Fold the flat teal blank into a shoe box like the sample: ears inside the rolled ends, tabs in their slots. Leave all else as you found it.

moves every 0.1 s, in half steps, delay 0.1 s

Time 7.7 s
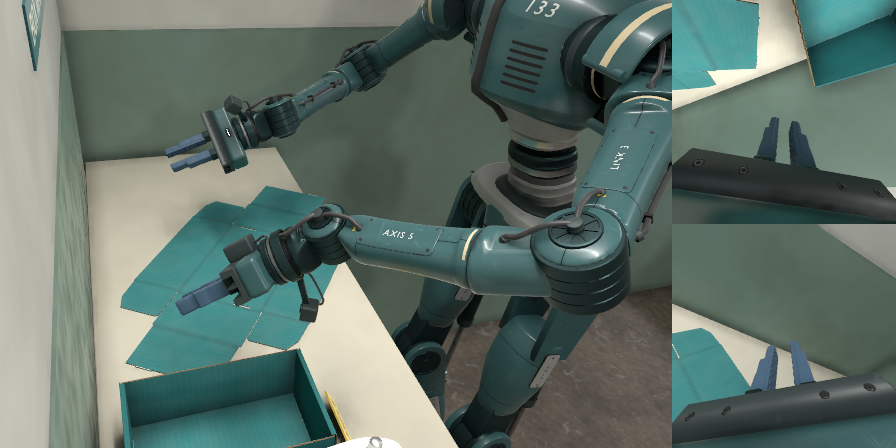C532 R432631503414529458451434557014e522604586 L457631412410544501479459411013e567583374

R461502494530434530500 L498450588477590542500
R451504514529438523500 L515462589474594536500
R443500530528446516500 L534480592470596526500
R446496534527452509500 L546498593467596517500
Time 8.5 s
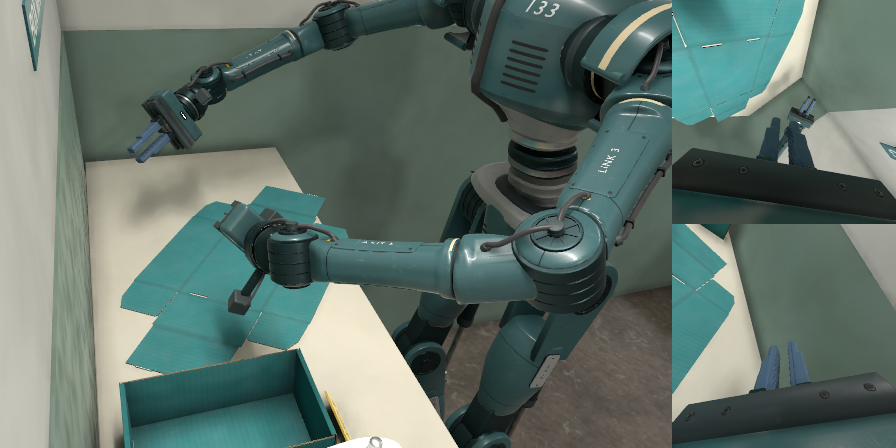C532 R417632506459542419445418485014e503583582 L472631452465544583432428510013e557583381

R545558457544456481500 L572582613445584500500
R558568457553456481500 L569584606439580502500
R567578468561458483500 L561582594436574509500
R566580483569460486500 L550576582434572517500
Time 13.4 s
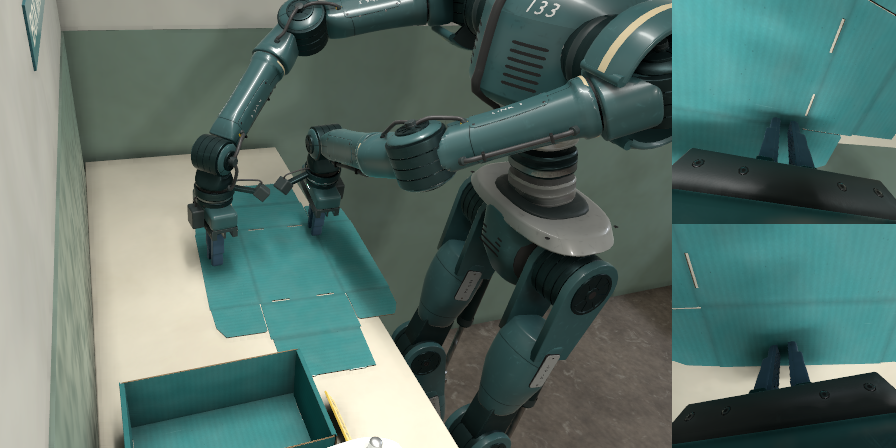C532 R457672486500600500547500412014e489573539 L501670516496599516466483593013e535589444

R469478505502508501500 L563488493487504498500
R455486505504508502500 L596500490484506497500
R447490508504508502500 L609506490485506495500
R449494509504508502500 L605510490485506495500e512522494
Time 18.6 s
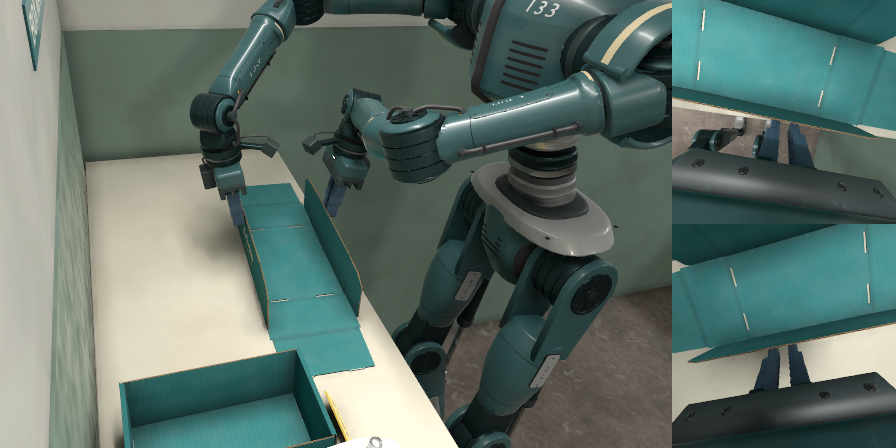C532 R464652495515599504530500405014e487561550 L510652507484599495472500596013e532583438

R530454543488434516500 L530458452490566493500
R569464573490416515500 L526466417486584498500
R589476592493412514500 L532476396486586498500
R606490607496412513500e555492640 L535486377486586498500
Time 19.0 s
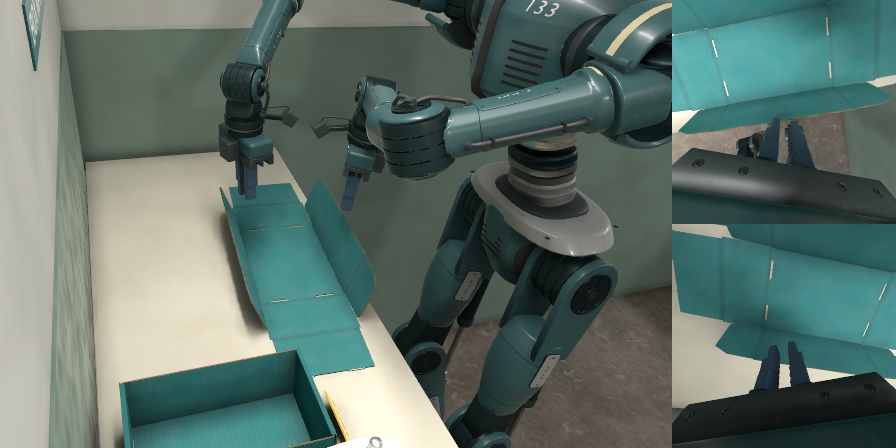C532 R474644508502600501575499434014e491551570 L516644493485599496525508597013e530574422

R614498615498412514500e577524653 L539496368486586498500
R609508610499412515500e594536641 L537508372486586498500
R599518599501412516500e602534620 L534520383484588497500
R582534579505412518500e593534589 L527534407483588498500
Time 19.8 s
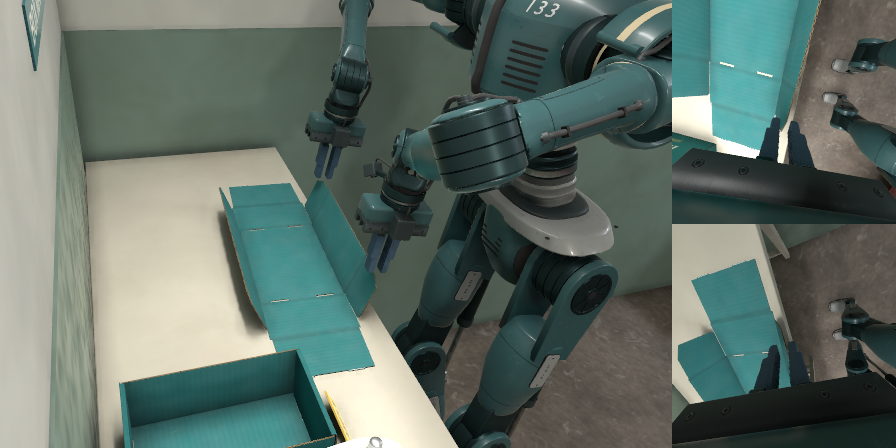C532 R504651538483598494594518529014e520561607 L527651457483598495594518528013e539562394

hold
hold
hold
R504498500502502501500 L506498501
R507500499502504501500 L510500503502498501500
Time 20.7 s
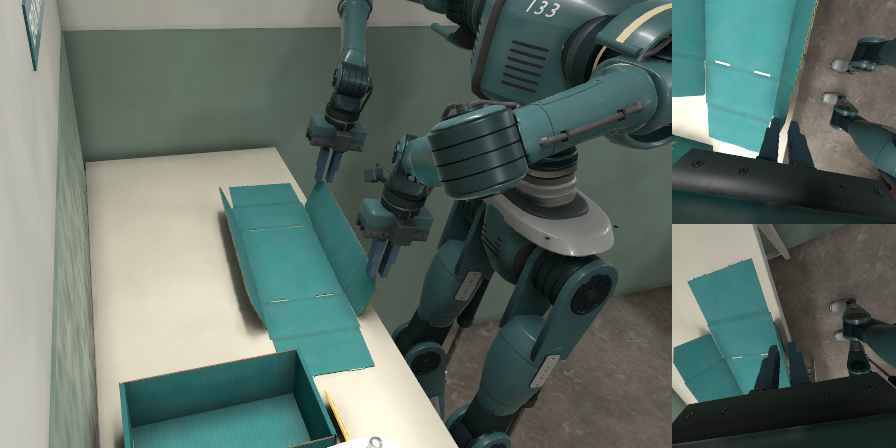C532 R504655538483598496594518529014e516563604 L526655457483599495595517527013e539565395

R475522492513426504500e483510485 L475520492487574498500
R471504491517408506500 L472504493484592497500e487472518
R469494485518398504500 L464494496482602496500e490474517
R466494479518396504500e477498478 L459494498482604496500e497486507
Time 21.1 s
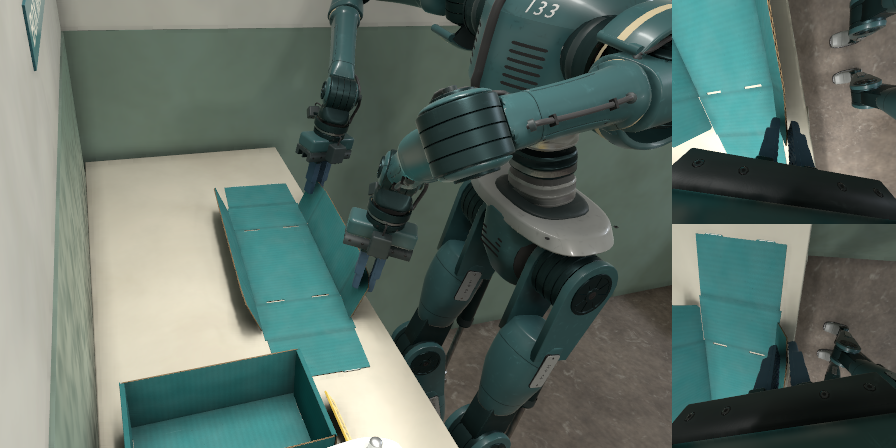C532 R498659536483598496564515575014e512563600 L520658456483598495595515472014e536559399

R467496471520396505500e477508478 L457498506483606494500e491486518
R474498466520396505500e468500469 L461498517483606494500e489492523
R483498461521394503500e460492459 L466498526481606493500e485494535
R487496458520394505497e466500459 L466496530482604496500
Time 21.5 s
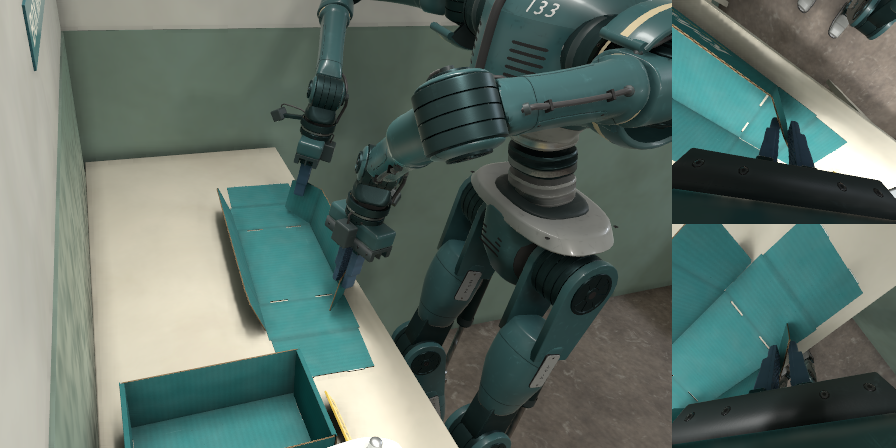C532 R491657529483598496486502599014e506562594 L511657458484599495542503409013e534557403

R497496456518396504496e470502461 L472498535482604496500
R504498455518396504500 L479498539482606496500
R511500459520396505500e473504460 L489500541482606496500
R519502460519396507503e477506465 L495500542482606496500e488506534
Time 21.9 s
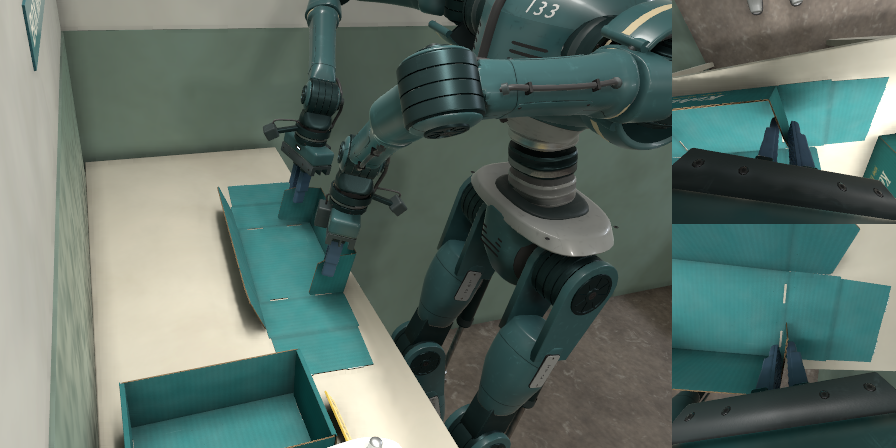C532 R491657521484599495429491570010e499563586 L506657465484599495478492403014e529553415

R528504465517396506500e477500460 L503502544482604496500e488512534
R530504470518400504500e473488454 L511504541484600497500
R526502479513424504500 L511504532487578498500
R515502492508460502500 L507502517494542499500
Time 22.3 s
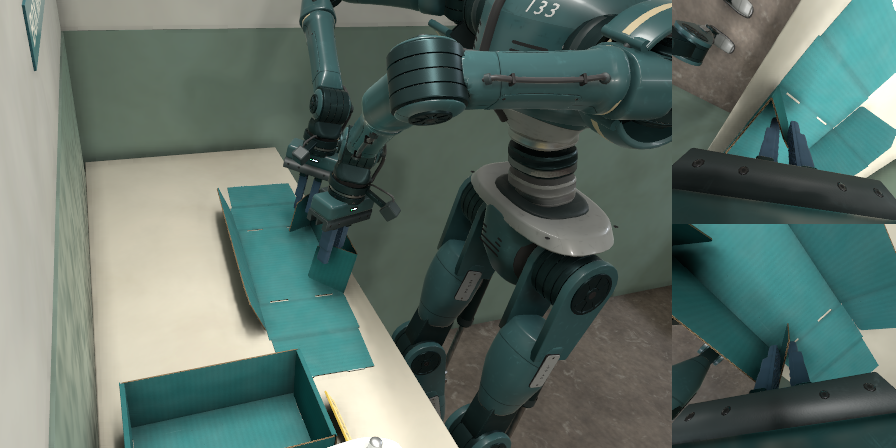C532 R497658514483599496401484504013e495562577 L507657474483598495420483443013e528554422

R493498505496520498500 L495498491504480500500
R473496518487572496500 L488496470514426502500
R467496531480602495500 L488496456518398504500
R473496538480610495500 L496496454518392504500
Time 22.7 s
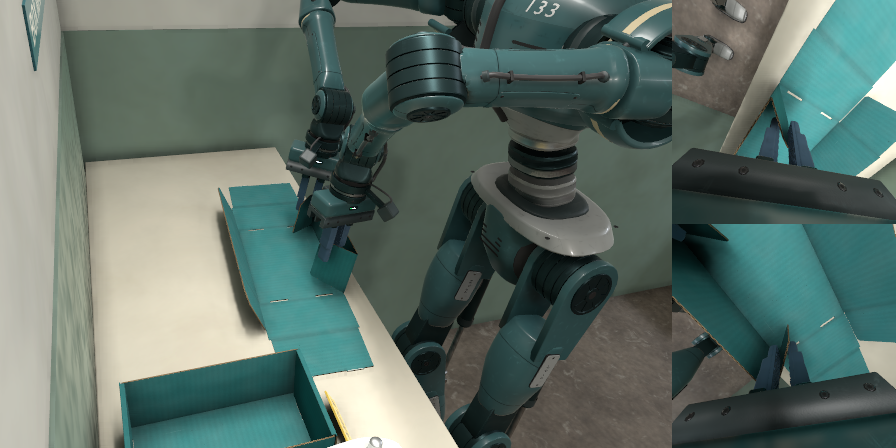C532 R494657516483599496405485527013e498563583 L506657471483598496435486425013e529555416

R485492546480610495500 L511492454518390504500
R496486549480608495500e543502558 L523486456520390505500
R512470539480604495500e538490550 L530470474518396504500
R522454524483600494500e535490543 L531454491518400504500
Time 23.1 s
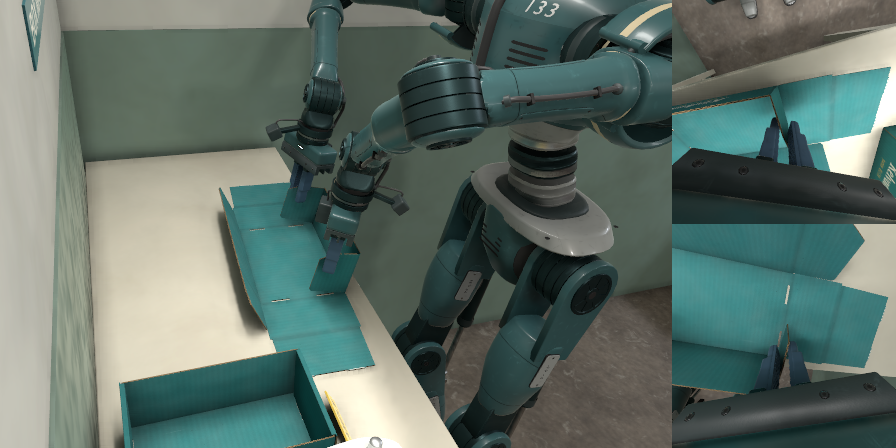C532 R492655525483598495452496588013e506564594 L509655462483598495507497400013e533557404

R523444511483596494500e529492532 L528444502516402503500
R514446507485594495500e520488523 L515446501516406503500
R476464499490586489500 L479464488514414494500
R433484492494578480500 L439484471514422485500
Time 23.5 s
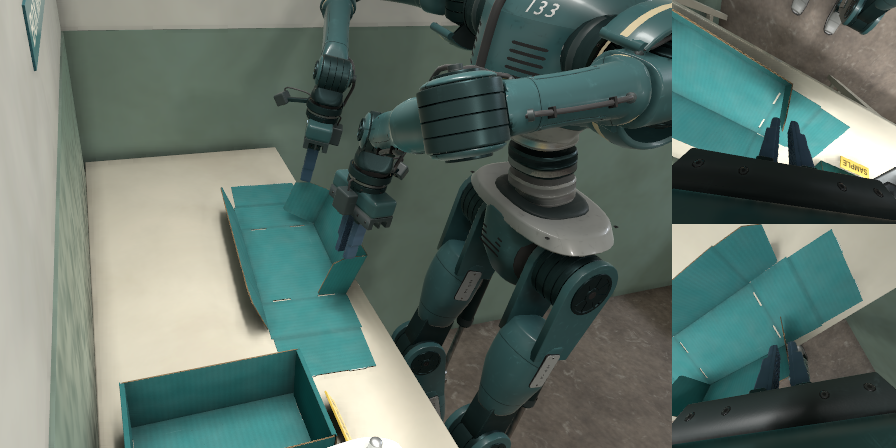C532 R496644528484599496518507598013e510562599 L514644462484599496568508427013e536556398

R391496487499574475500 L401498452513424477500
R372498485502572477500 L384500442511426477500
R372504485506568478500 L384504442508432479500
R380510487507564481500 L393512446505438480500
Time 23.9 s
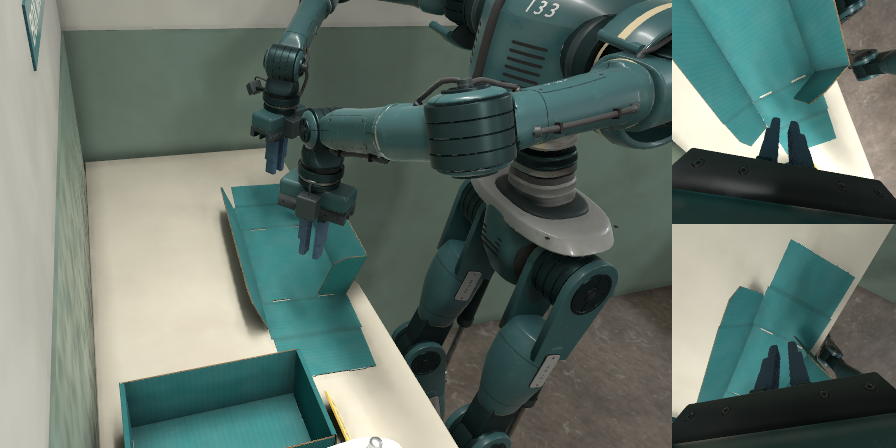C532 R473643525500600501567500575013e500563587 L493643451501600500597499474013e536561398

R400522492508562484500 L410524457502440481500
R425536495511560486500 L432536467498442481500
R448542497511552487500 L452542479497448483500
R472528498508532493500 L474528490498468490500
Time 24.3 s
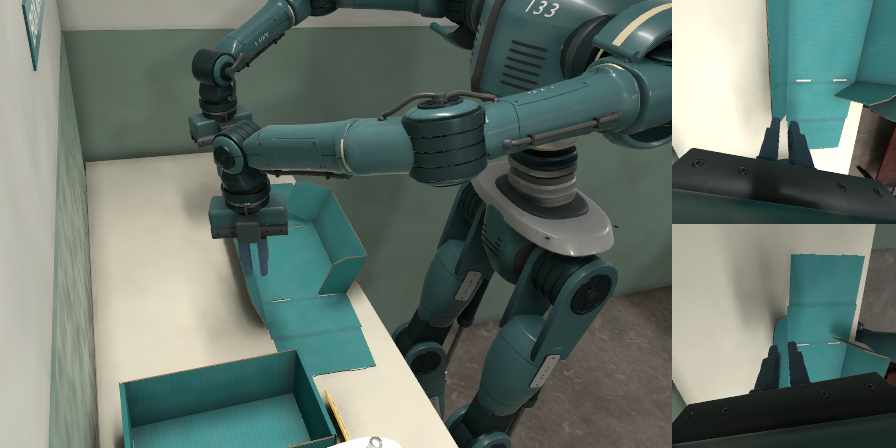C532 R455648523514599504591485539013e493568571 L477648443514599504598485516013e532570412

L491510496
hold
hold
hold
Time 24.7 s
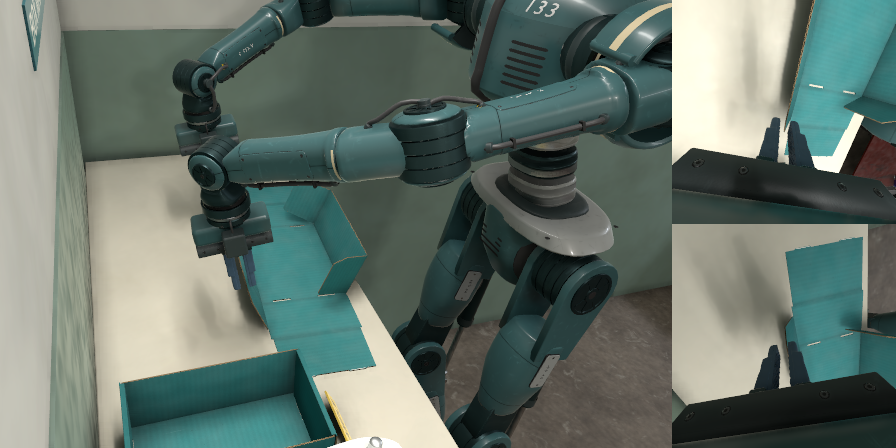C532 R452651523517598505594482530013e492569569 L475650442517598505595482526013e531571414

hold
R499500502
R497502501
R497502501
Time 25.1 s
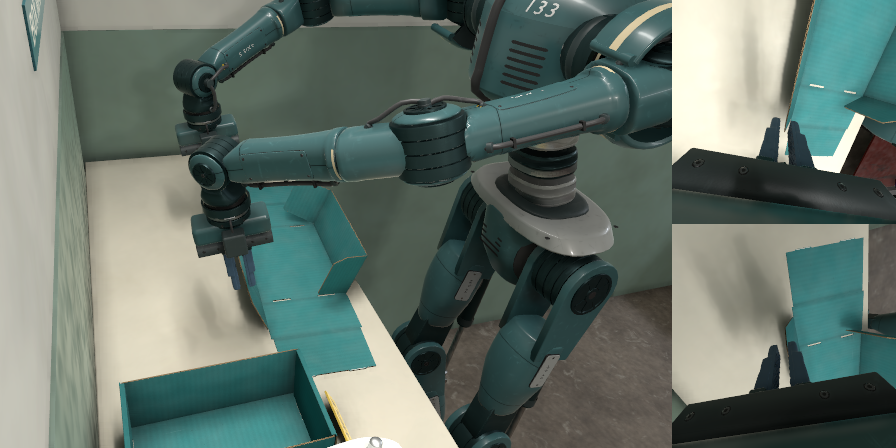C532 R452651523516598505594483530013e492569569 L475650442516599505595483525013e531571414

hold
hold
R510514503500502500500 L506518501
R518530504500508500500 L513534504498494499500
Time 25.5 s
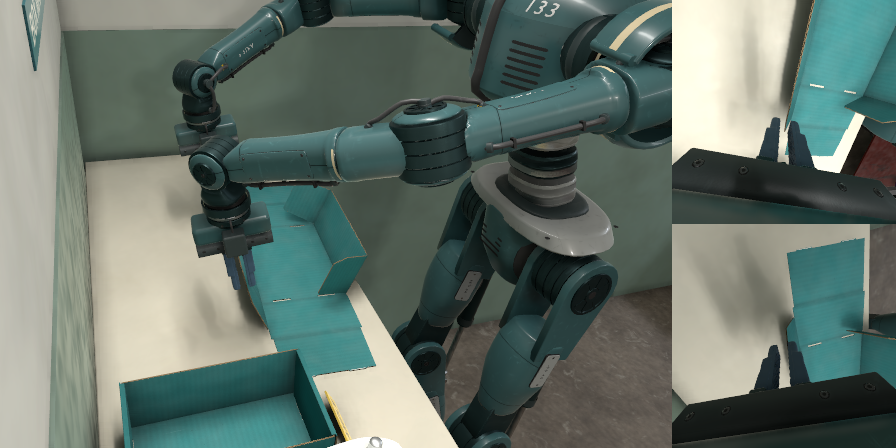C532 R453652523516599505594483530013e492569569 L475651442516599505595483525013e532572414

R523540507502526501500e502508505 L522544506495476497500
R523538507507548503500e504506506 L522538509493452497500
R527522509512574503500 L525522508488426497500
R531506506513592504500 L529504509484408497500
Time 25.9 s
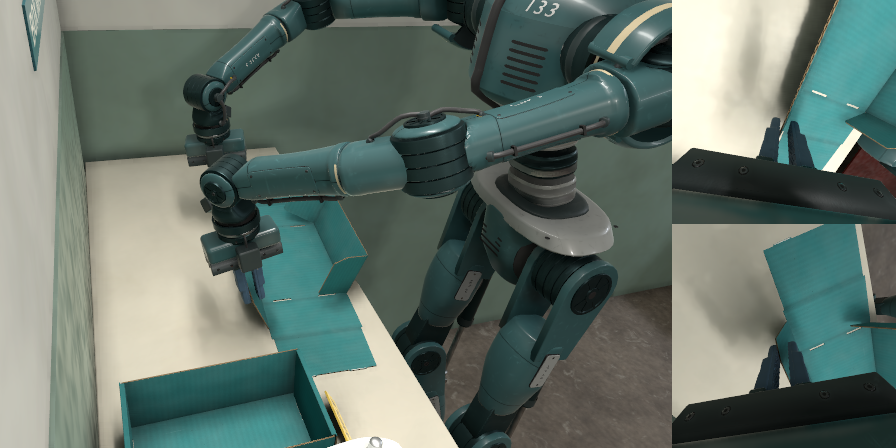C532 R458659524517598505599483497013e494571571 L479659444517598505582483555013e533575413

R535494506515602505500 L533494514482398496500
R542494500517604506500 L537494520483394494500e502478477
R542496491515606505500 L534496527483394494500
R541498484515606505500 L527498535483394494500
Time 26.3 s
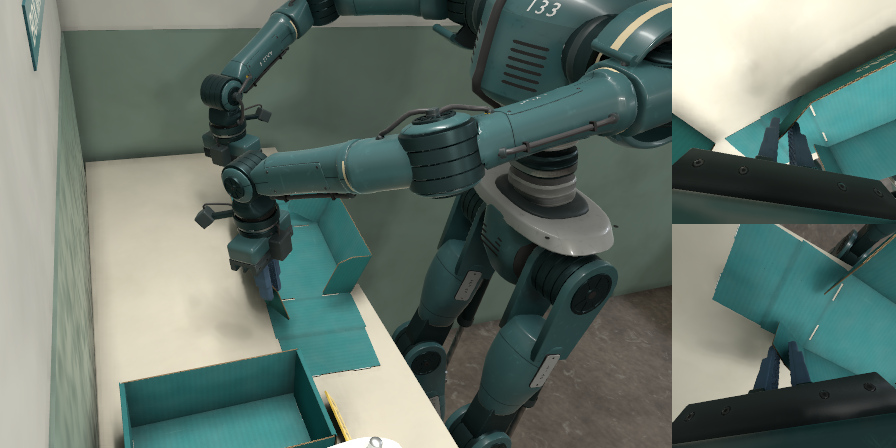C532 R466657525517598505572491431014e496570577 L487657448517598505524491597014e533571408

R536500475515606505500e498494499 L518500540483396494500
R533500469517606506500 L512500544483396494500
R526500464517606506500 L503500544483394494500
R522500459515604505500 L496498545482394496500
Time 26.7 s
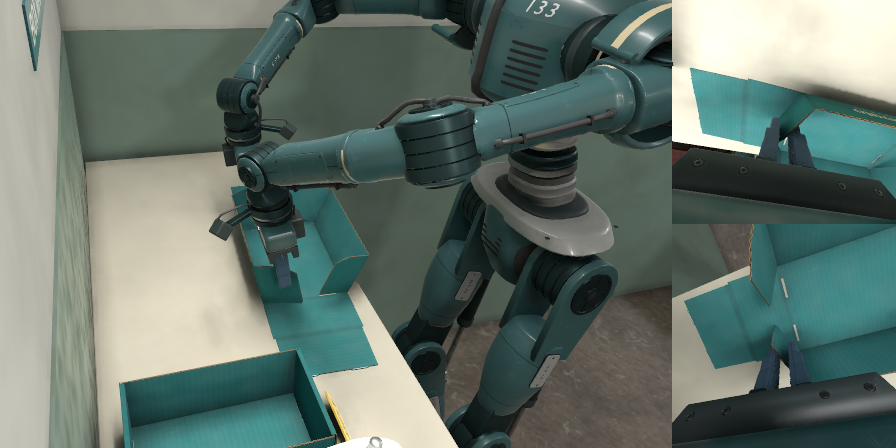C532 R473657519516599505505504400013e495569576 L489657456517598505452504587013e532569411

R514500458515604505500 L488498543480394495500
R506502456516604503500 L482500542483396494500
R497502456516606503500 L474502536483396494500
R490504457515600505500 L470504530483400494500
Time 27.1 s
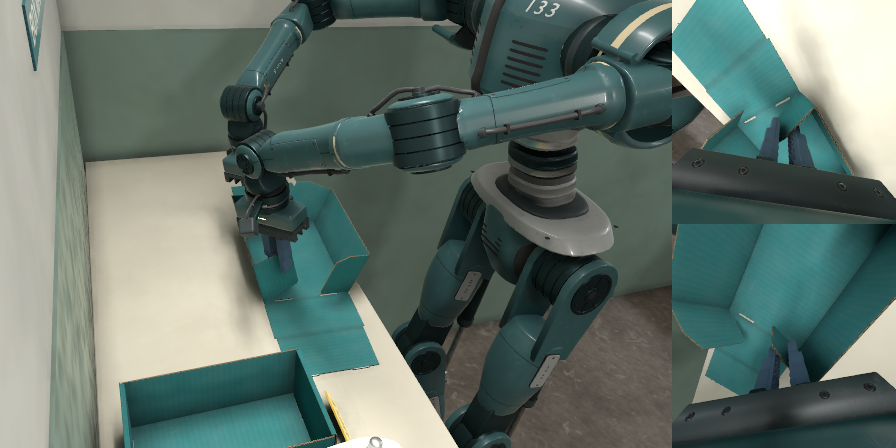C532 R474657510517598505436515424013e493572569 L486657465517598505406515530013e529570420

R489502468511576505500e491504469 L474504521487424496500
R492502485505542503500e494496484 L487504509494460499500
R502498510496482498500 L505500494504518502500
R512496530488428497500 L526496479513572504500
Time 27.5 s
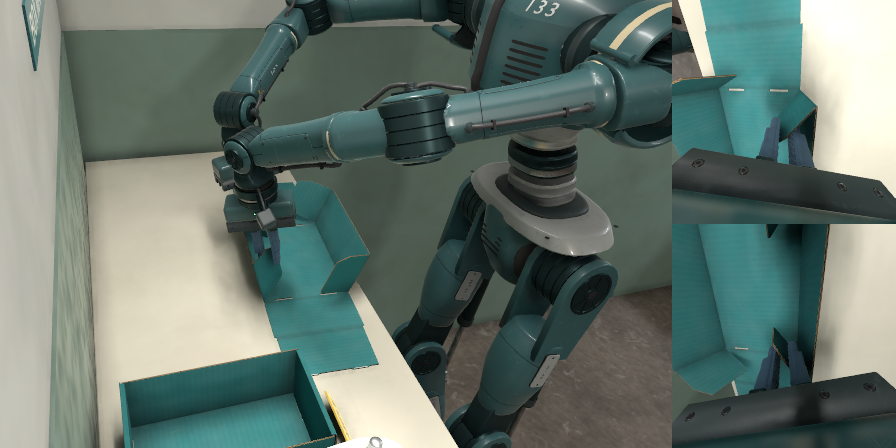C532 R473657507517598505418517446013e492572566 L483657467517598505401517501013e529571425

R512496544485398495500 L531494468517602506500
R503496548482390496500 L527496462519610507500
R488494548483390494500 L515492454520610505500
R475486543483390494500 L504486451518610504500
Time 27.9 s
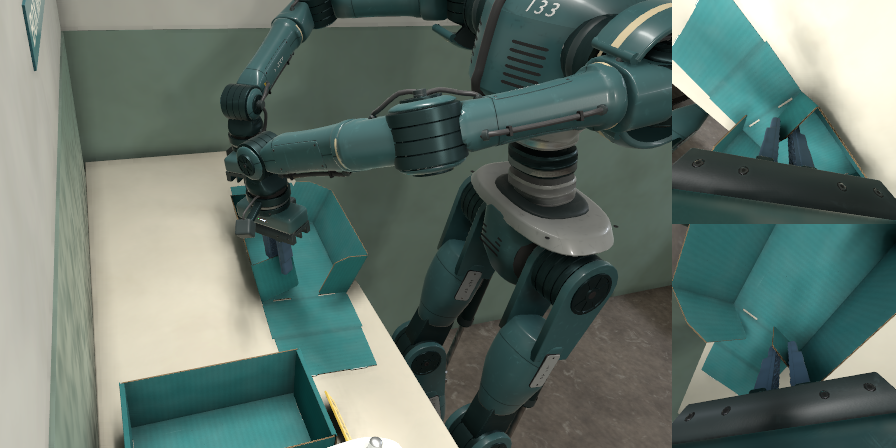C532 R474656516517598505478508403013e495570574 L488656459517598505430509570013e531569414

R468468525485394495500 L487470463517604506500
R467454509485400495500 L476454475517600506500
R472444498485404495500 L475442488515596505500
R479446501485406495500e496472503 L486446489513594504500
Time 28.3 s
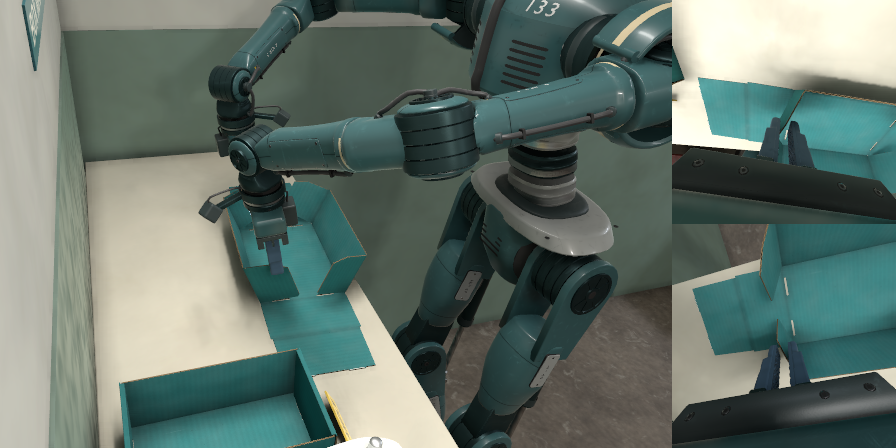C532 R467648519517598505548496412013e495566576 L485648453516599505494496600013e532566410

R482464529487412500500 L517464473510578507500
R480486564488420503500 L554488448506560510500e535466419
R477506593489426504500 L585504425503548512500
R471518610491428505500 L601516415503546512500
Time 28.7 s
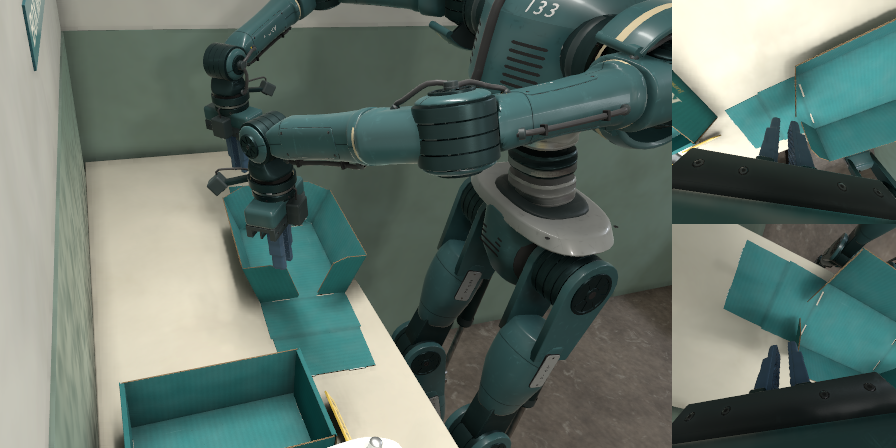C532 R462644533513599504591490460013e498563584 L497644442510599502545493589013e538560396

R469538625491428505500 L613534403501548512500
R467552628491428505500 L619548400499548511500
R470564617494426504500 L613562408499546511500
R476572595495426506500 L595570423497546510500
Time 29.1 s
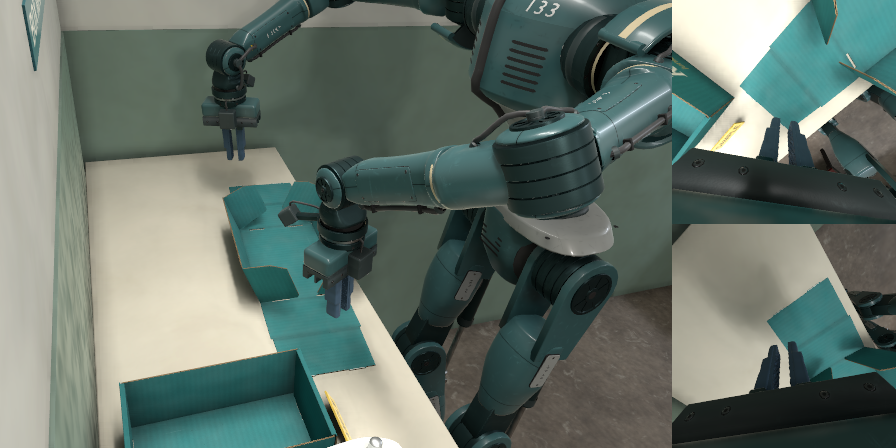C532 R456653555508600503600492504013e506565594 L517652424503600500569498572013e557559375

R485580559495426506500 L562580450497548510500
R493578528496430505500 L529582476496544509500e524550492
R498560504498454504500 L508566493497528505500
R499540497 L501542498
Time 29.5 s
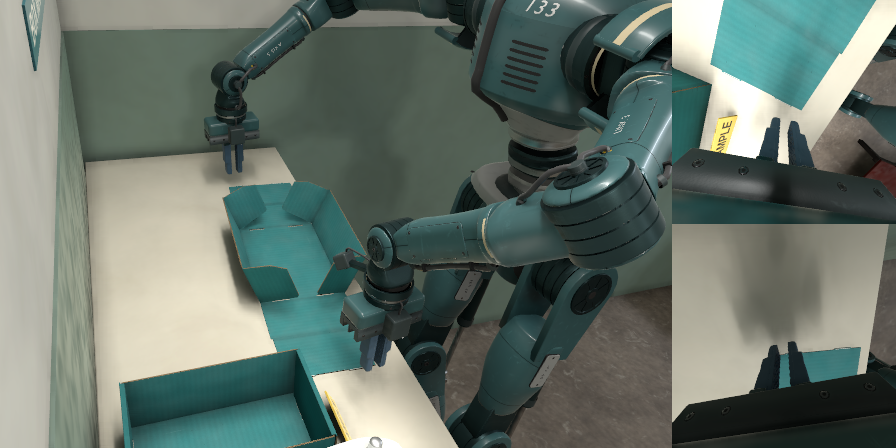C532 R455668564504600502588496547013e506571593 L526668417497600498587503549013e564568371

R499524497 L498524499
R500518500 L499518502
L499510502
hold
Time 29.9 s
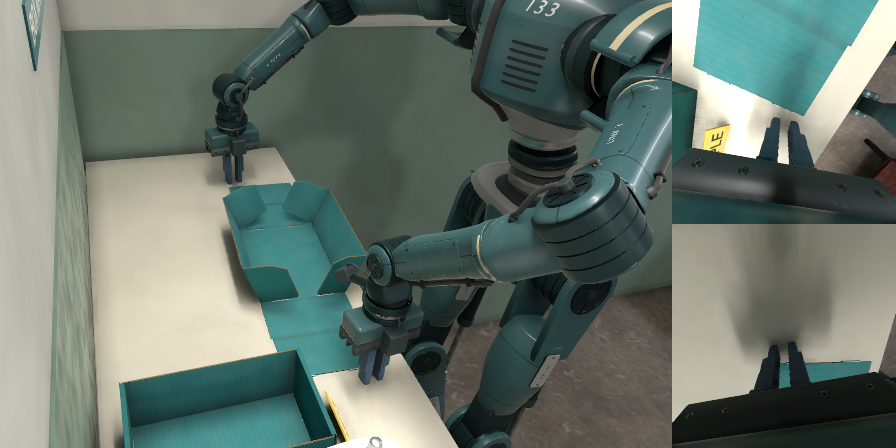C532 R455672563503600502587496548013e506573591 L526672417497600498587504548013e563570372

hold
hold
R500504500
R500508500
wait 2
R500506491 L500502509
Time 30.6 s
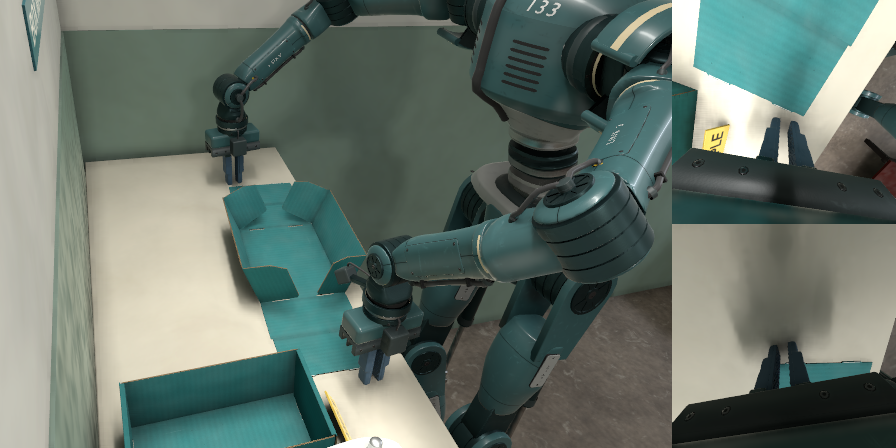C532 R455672563503600502588497548013e506573591 L526672417497600498587504548013e563570372

R502502483501498498500 L502502519500498500500
R502502477 L499500524
R503502479497498501500 L497500521502500496500
R504500487490498517500 L497498510508500484500
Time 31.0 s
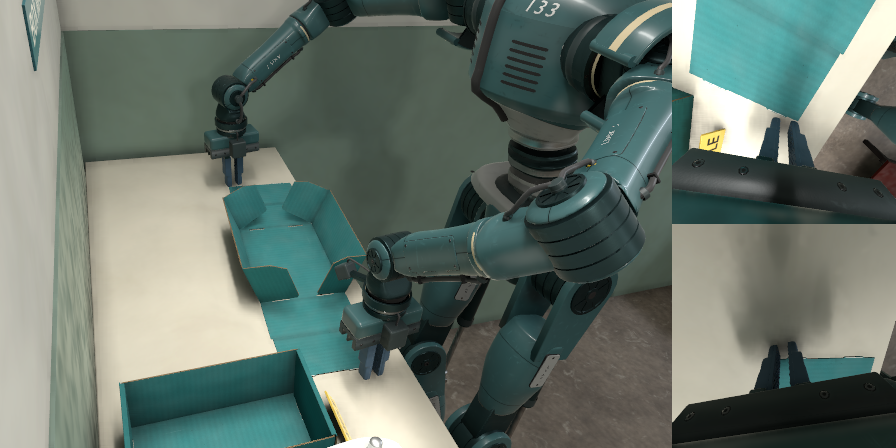C532 R455672561503600502587497549013e505573590 L526672420498600498587503549013e561571373

R503496493481500531500e532480544 L500494504517500468500
R503490493473500542500 L497490505525500457500
R503486490472504544500 L495486506526504455500
R509484491483524532500 L491480509519524469500
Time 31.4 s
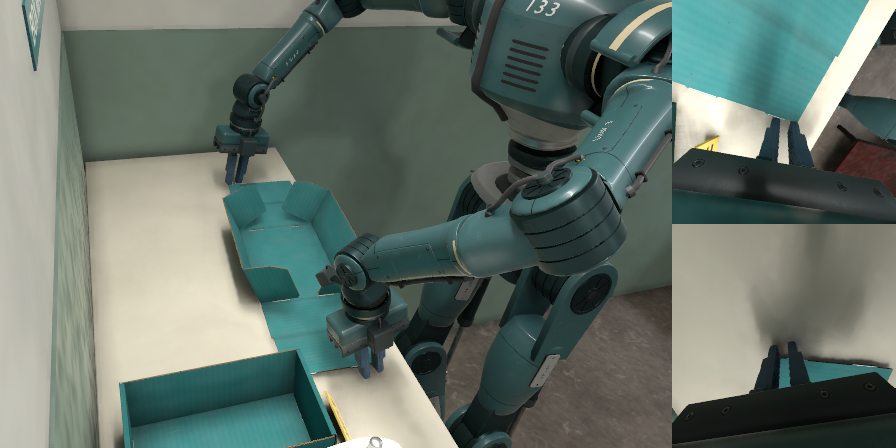C532 R455671561476596488585527546013e514569601 L526671420525596511584473546013e558572376

R511482490491540514500 L489478510510542489500
R508486488495532502500 L490486506503534499500
L495494506502514501500
hold
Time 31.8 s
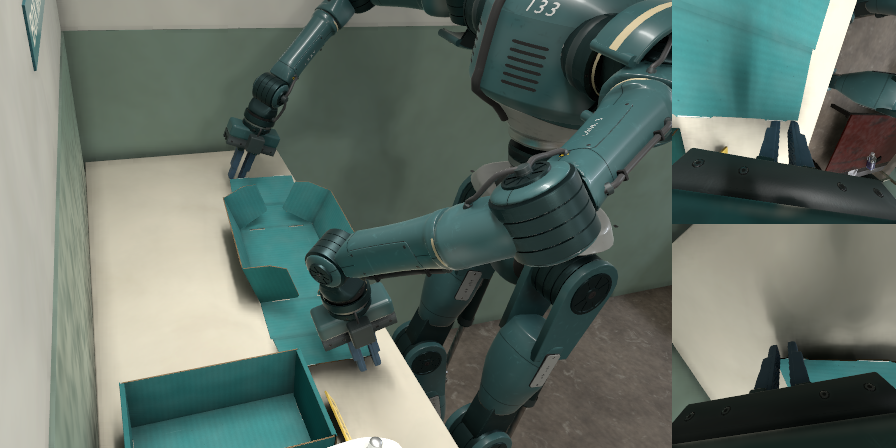C532 R456668560468594492590533527013e516568603 L525668421533594508590466527013e554571379

R504502491498500499500
hold
hold
R497496488496492480517e489506490 L501492512504494520518
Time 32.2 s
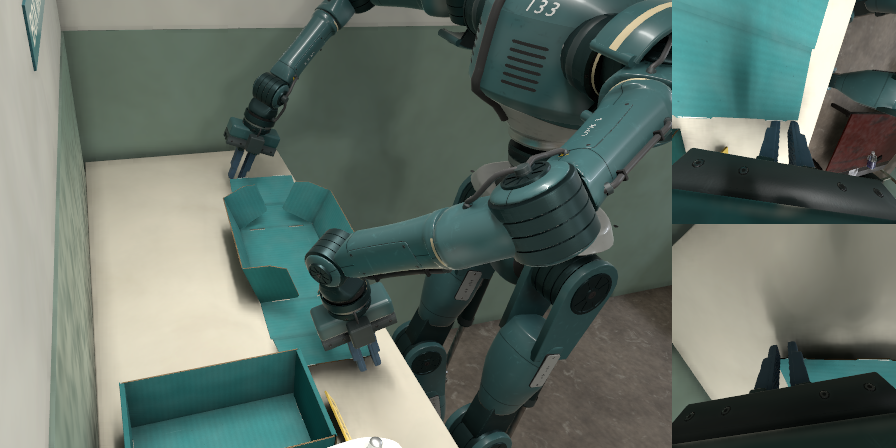C532 R456668560468594492590533527013e516568603 L525668421533594508590466527013e554571379

R493488483497486461500e479514479 L506484516505486540500
R490478475494480453500e469518467 L508476520506480547500
R500474469487466463500 L502470528514468536500
R505470462476454475500 L496466536524456523500
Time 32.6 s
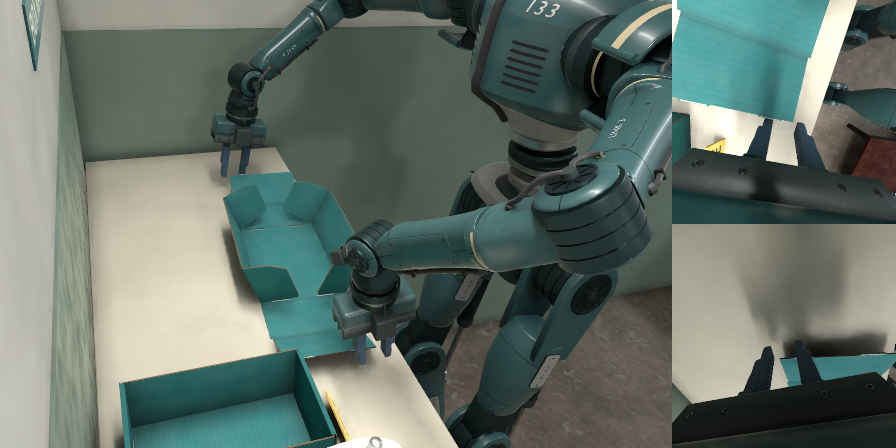C532 R454664557495599485591510539030e511571598 L527664424505599515591489540031e565567370

R509478458472458484500 L492474540530458517500
R512494457470470488500 L489490541530470512500
R512512457472484489500 L488510543529484509500
R513522460476494491500 L486522542525494508500e499524506
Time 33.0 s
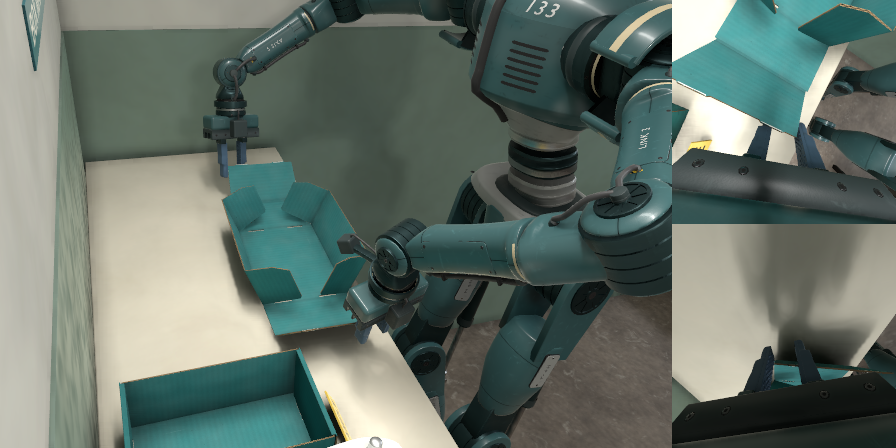C532 R456662549510593466581512557030e510574595 L525662432490593534581488557031e573570367

R513528460481498493500 L490528540519500507500
R511526463488500497500 L489526537512500503500
R508510470497500501500 L492508530
R507484477505500503500 L493484523495500497500
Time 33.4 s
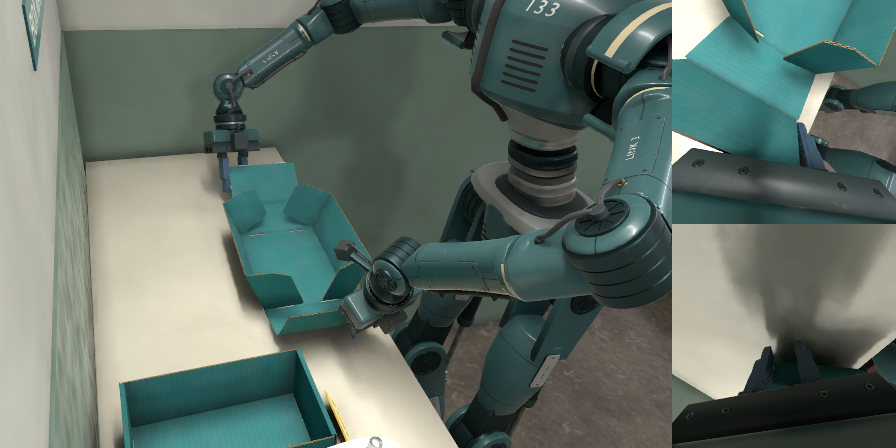C532 R458666541513590457581515556030e508578592 L522666439487590543581484556031e570575369

R508460475515500505500 L494460526485502495500
R510446465523500507500 L490446535477500493500
R512442452529502509500 L485442546470500492500
R515446445531502510500 L482446556467500491500
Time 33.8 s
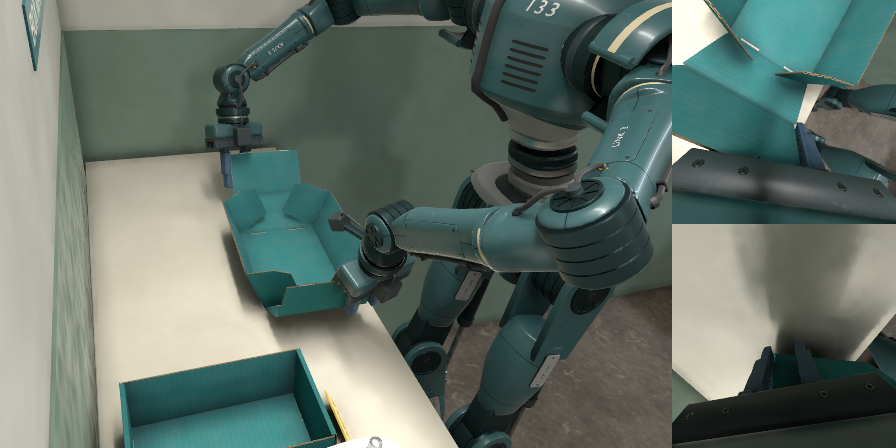C532 R461657534509595471581510558030e507571593 L520656446492595529581489558031e560570374

R519454438528500511500 L483454563469500490500e405466574
R518462435526500510500 L482462565474500490500e412472582
R520474436522502510500 L481474562478502490500
R518484440517502510500 L482484560483502490500
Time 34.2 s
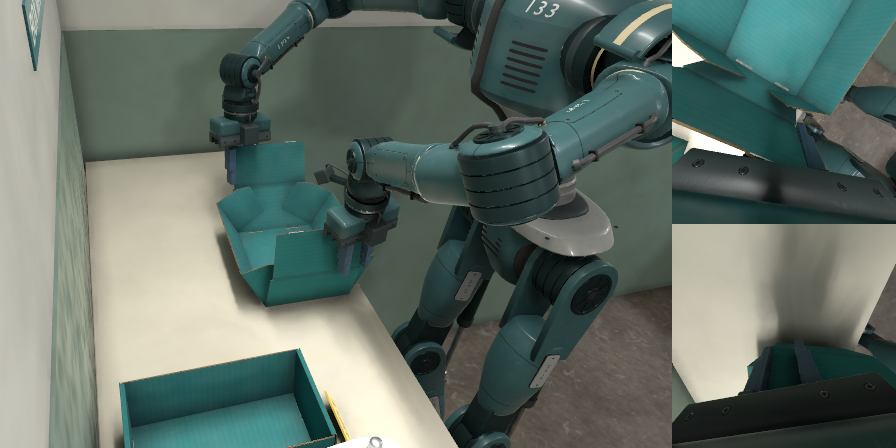C532 R464648521501599490580505559030e501569587 L517648459499599510580495559031e542565390

R513494460 L488492539490500493500
R506500483504500502500 L494498517
L499500502
hold
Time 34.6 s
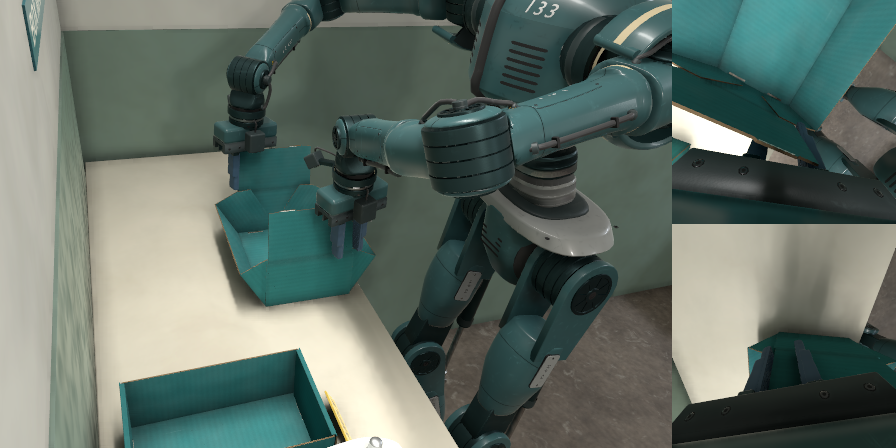C532 R466648516498600495580505559030e499569583 L515647465502600505580495560031e538565397

hold
hold
R490500493504502502540 L511500505496502500540
R480498486506504501540 L520500510492504498540
R477498482506504501540 L522500510493504501540
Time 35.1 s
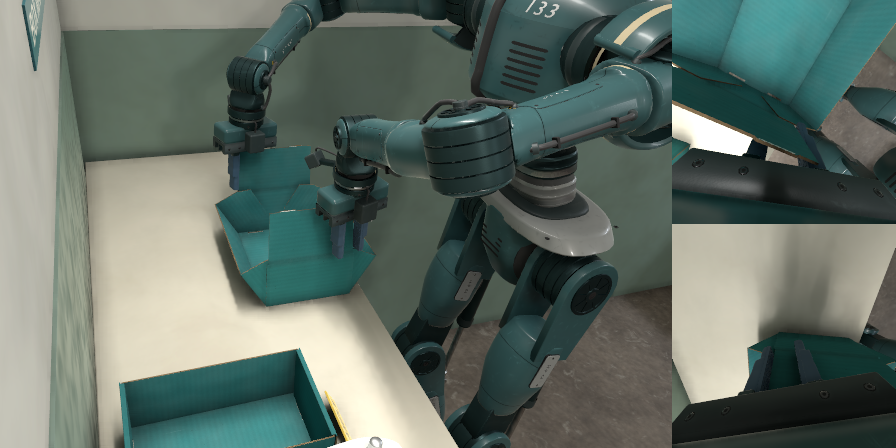C532 R465648515497600496581504559037e497569580 L517647465502600504581496559040e537564398

R482500487504504497540 L519500507496504503540
R486502489504504495540 L517502506497504505540
R485502490505504494540 L517504506495502506540
R485506490508502488540 L517506506492502512538
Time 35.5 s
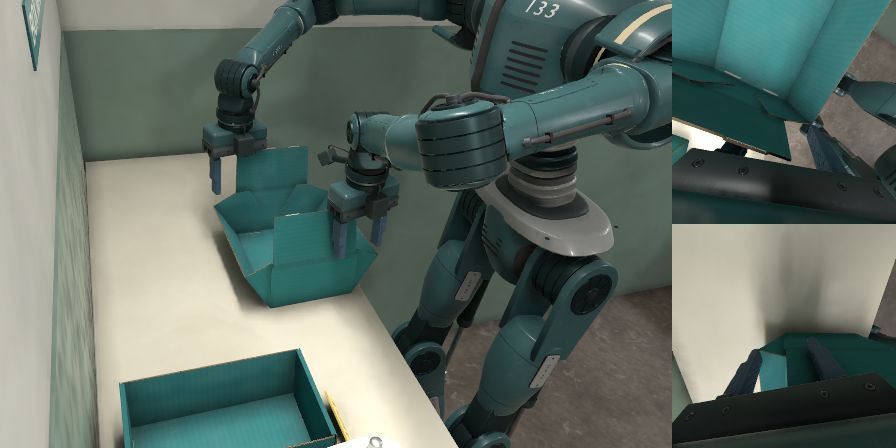C532 R461648513500600500582500557073e495570574 L520647467500600500582500557076e536564400

R486510491513502482533 L515510505490504517500
R488514492518504476500 L513514504483504525500
R491518496521504470500 L510520503479504530500
R497522501524504465500 L504522502476504535500
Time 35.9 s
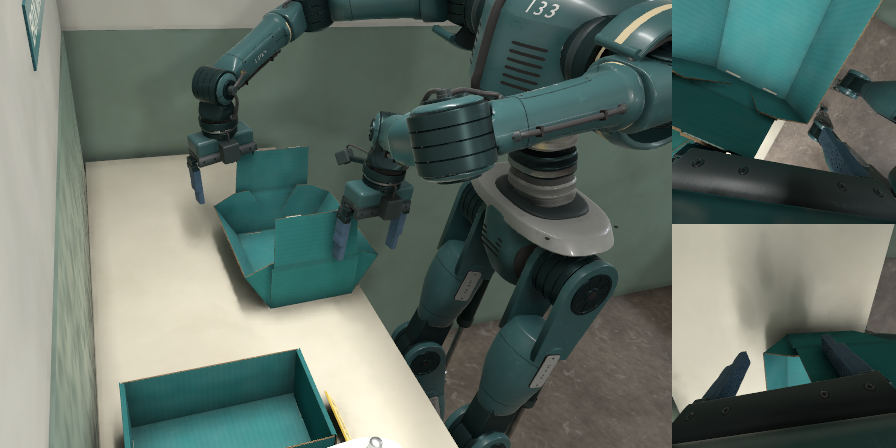C532 R458650511515598510582482554109e491573561 L523650468485598490582518554110e533565407

R503520504523504467500 L496520498479502534500
R503516504515502478500 L498516499487502523500
hold
hold
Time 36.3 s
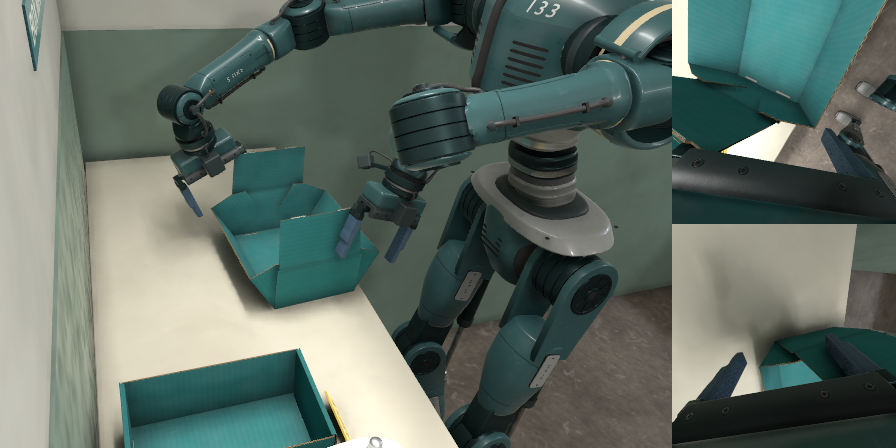C532 R458653511534591522577460549110e490576548 L523652467465591478577541549110e530567414

R500506500
R501504498500500500460 L500502500499498497460
R504498497502488496460 L496496503497488501460
R507490495504476495460 L491490505496476505460
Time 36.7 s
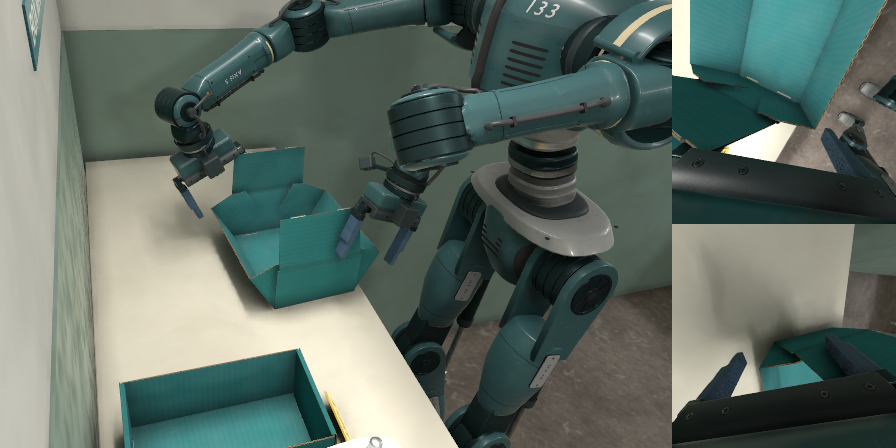C532 R459652511535591523575458552100e490576547 L523652468465591476575542551096e530568416

R509488495504470495460 L488488503496470505460
R513490495504464495460 L486490502496464505460
R516492494510440494464 L482492505492440507468
R518494491515420492500 L480494508487420509500e496530558
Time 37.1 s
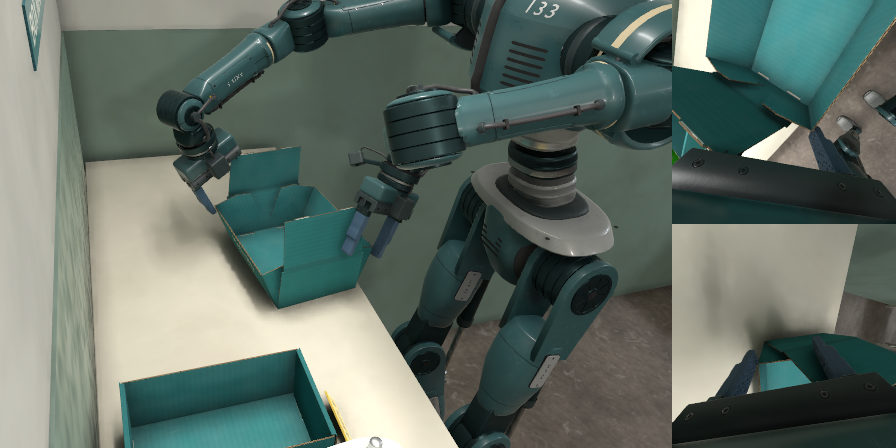C532 R461651510531589534560454565068e489574544 L520650468469589466560546565064e530571421

R511496492512440493500 L488496506490440506500
R504498497 L496498503
hold
hold
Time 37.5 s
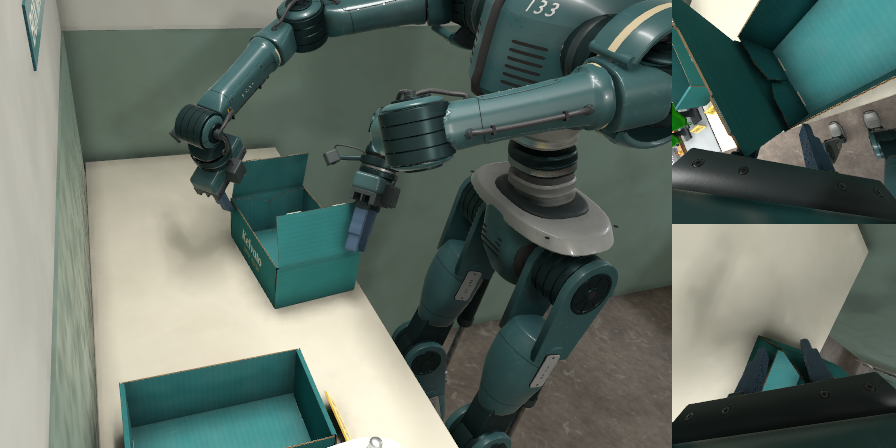C532 R463650509521585548533448579046e489573540 L518650469480585452533552579046e529574427

hold
hold
R502500501
hold
hold
